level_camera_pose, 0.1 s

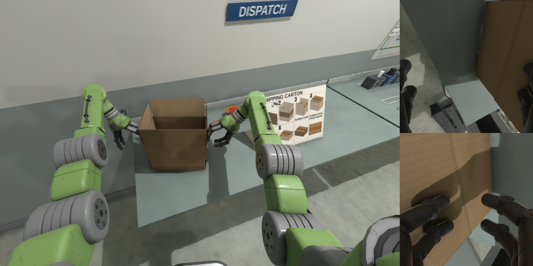R 63 571 509, -65 74 -16, 76 64 -14, 37, tips 18 -27 147, 18 26 146, -18 26 146, -18 -25 146. L -317 578 507, 38 91 -13, 92 -38 5, 126, tips 19 76 146, 18 -74 147, -18 -74 147, -18 76 145. Base. Camera 698, 0 72 70, 100 0 0
R516643377435574484576564486037t500500500i500500500m500500500r500500500 L421645377538591487592462505126t500500500i500500500m500500500r500500500 B500500500

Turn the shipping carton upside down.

R516643377436575485577563486033t500503501i500496501m500497501r500501500 L421644377537592486593463505126t500494501i500505500m500504500r500497500
